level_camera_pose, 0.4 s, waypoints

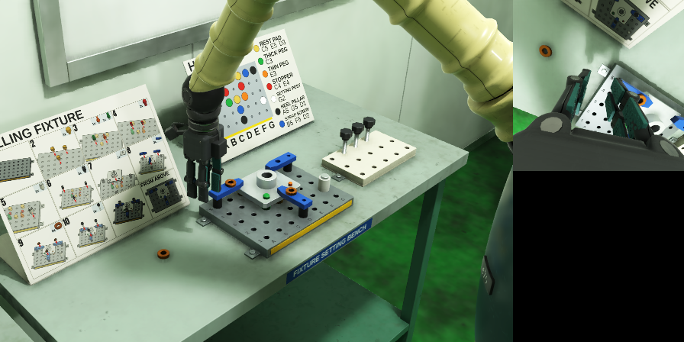R -91 805 1229, 0 100 0, 50 0 86, 38. Camera 913, 2 53 85, 100 -3 0
R477701557500600500550500586038

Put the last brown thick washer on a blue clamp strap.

R461705536500600500550500586038
